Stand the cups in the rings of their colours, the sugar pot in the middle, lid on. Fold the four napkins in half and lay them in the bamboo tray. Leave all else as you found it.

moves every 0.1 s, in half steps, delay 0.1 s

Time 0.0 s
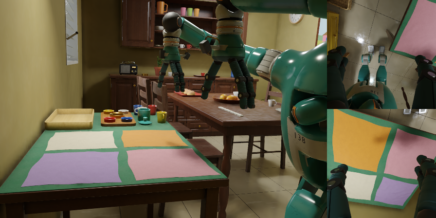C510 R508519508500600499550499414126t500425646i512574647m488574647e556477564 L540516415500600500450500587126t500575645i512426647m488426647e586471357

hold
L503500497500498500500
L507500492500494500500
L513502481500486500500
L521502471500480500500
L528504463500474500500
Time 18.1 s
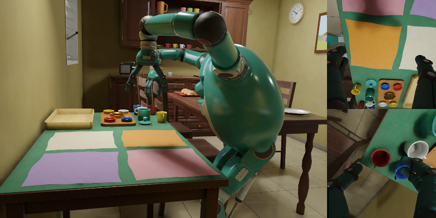C510 R487547658500600500434500425072t500455645i512543646m488543646e533484717 L487522513500600500403500476126t500575645i512426647m488426647e535471456

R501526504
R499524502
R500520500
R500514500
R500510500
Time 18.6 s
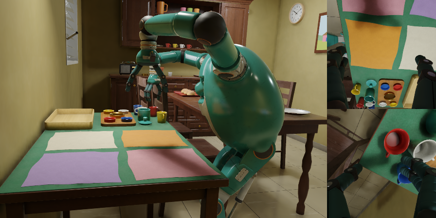C510 R487553659500600500434500425072t500455645i512544646m488544646e533486717 L487522513500600500403500476126t500575645i512426647m488426647e535471456

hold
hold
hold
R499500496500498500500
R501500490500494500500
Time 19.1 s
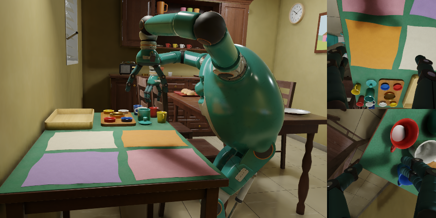C510 R487554659500600500434500425072t500455645i512544646m488544646e533487717 L487522513500600500403500476126t500575645i512426647m488426647e535471456

R502500482500488500500
R503502473500482500500
R504502465500478500500
R504502463500476500500
R505502461500476500500
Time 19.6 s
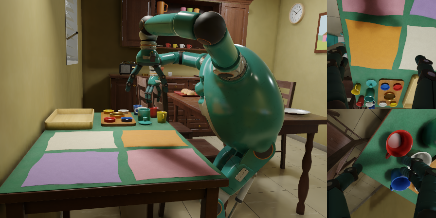C510 R488555654500600500443500418072t500455645i512544646m488544646e529489715 L487522513500600500403500476126t500575645i512426647m488426647e535471456

R505502461500476500500e469508481
R504502463500478500500e471504481
R504502470500480500500
R503500480500486500500
R502500488500492500500
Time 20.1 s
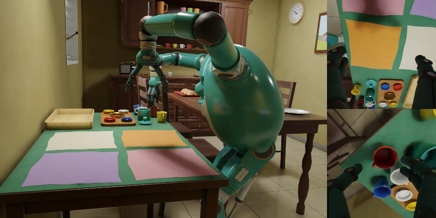C510 R489555643500600500464500407072t500455645i512544646m488544646e521491711 L487522513500600500403500476126t500575645i512426647m488426647e535472456

R500500494
hold
hold
hold
R500504500
R500508500
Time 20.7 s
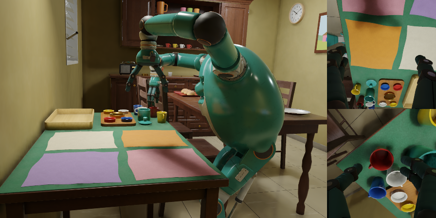C510 R489555642500600500467500406072t500455645i512544646m488544646e519492710 L487522513500600500403500476126t500575645i512426647m488426647e535472456

R500514500
R502518501
R502522501
R502526501
R500528500
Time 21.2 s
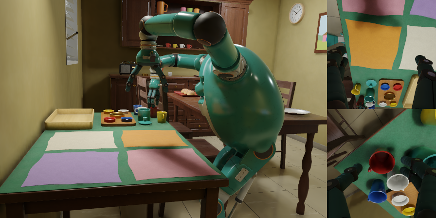C510 R490559642500600500467500406072t500455645i512544646m488544646e519494710 L487522513500600500403500476126t500575645i512426647m488426647e535472456

R500526500
R502524501
R502520501501500498500
R500516500
R500510500
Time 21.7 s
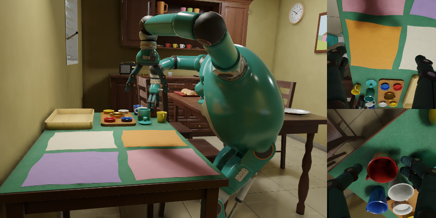C510 R490565642500600500467500406072t500455645i512544646m488544646e519497710 L487522513500600500403500476126t500575645i512426647m488426647e535472456

hold
hold
Rt500505500i500496500m500496500
Rt500513500i500488500m500488500
Ri500488500m500488500
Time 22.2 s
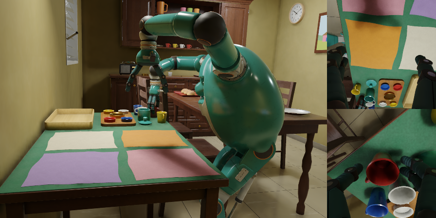C510 R490567642501600500467500406067t500457645i512542646m488542646e519498709 L487522513500600500403500476126t500575645i512426647m488426647e535472456

Rt500512500i500488500m500488500
Rt500504500i500497500m500497500
Rt500503500i500498500m500498500
Rt500507498i500496499m500494499
Rt500512497i500492498m500490498
Ri500492498
